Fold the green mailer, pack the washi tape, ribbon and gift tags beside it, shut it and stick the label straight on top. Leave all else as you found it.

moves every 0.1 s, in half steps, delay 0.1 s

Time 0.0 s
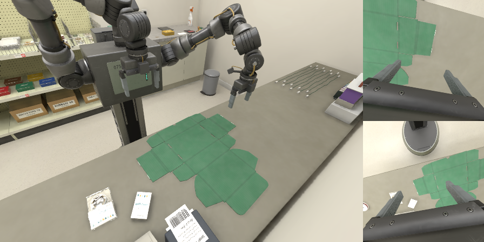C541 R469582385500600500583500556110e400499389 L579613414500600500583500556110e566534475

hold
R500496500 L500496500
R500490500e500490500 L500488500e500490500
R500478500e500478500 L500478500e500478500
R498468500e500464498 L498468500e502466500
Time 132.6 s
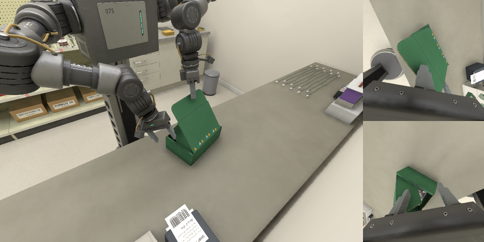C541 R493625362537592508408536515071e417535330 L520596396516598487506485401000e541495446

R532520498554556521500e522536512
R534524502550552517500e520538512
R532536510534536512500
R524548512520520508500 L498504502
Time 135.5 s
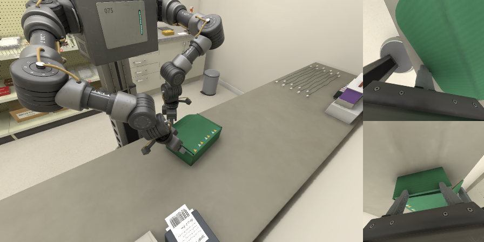C541 R503636363533587536426500567079e424550334 L497646405500600501507501400000e536540433

L545442451
L536452462
L508444486496500496500
L474424516490500492510
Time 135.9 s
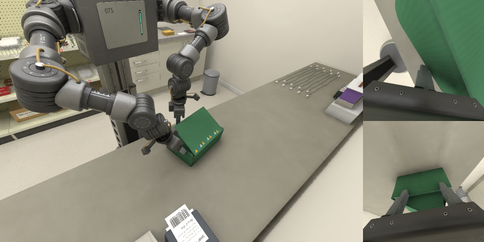C541 R503637362533587536426501567079e424550334 L505635398501600501507501400000e538531434

L460410530484494490508e498424506
L466410528480482492516e496424508
L482420516476466496500
L498430504470452502522
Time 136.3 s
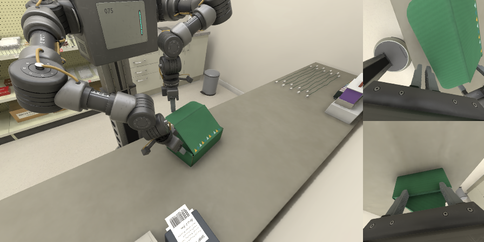C541 R503637362534587536425502566079e424550334 L498617404507599489515488402010e538518435

L514444492470448504500
L524452482472450506540
L534464470476458508529
L542474462480466508535
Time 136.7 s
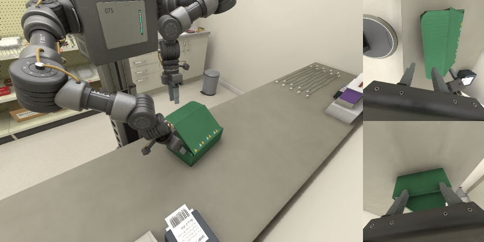C541 R503637362533587535425502566079e424550334 L500605402511595472549470418048e541509440

L547482455482472508500
L547486453484474506515e524498524
L542490462488478506500e516498518
L530492472492484504500
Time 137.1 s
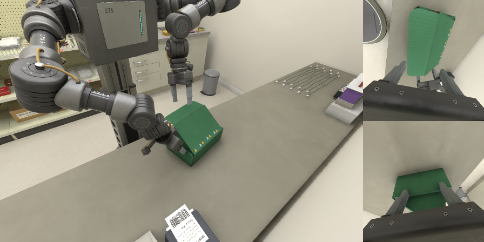C541 R503637362533587535425502566079e424550334 L509601394513592463566463434084e547509445

L516496486496492502500
hold
L504502496
hold
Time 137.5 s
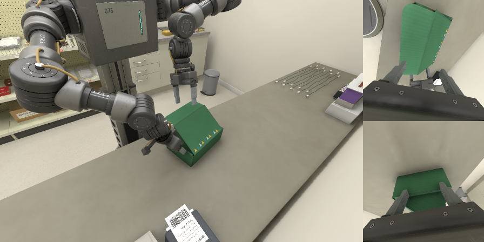C541 R503637362534587536425502566079e424550334 L512600391514591461570463439084e548509447

hold
L502502498
hold
hold
L504504498
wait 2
L502508498
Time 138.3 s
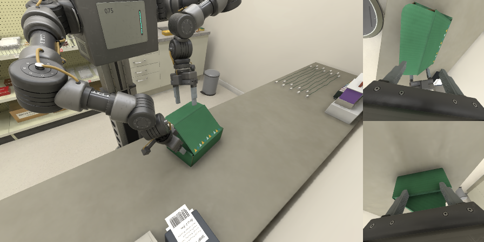C541 R503637362533587536425502566079e424550334 L512601391514591461570463439084e548509447

L502540498498506498500
L502574502498510498500
L496596508498508498500
L492596512496502496500e496576482
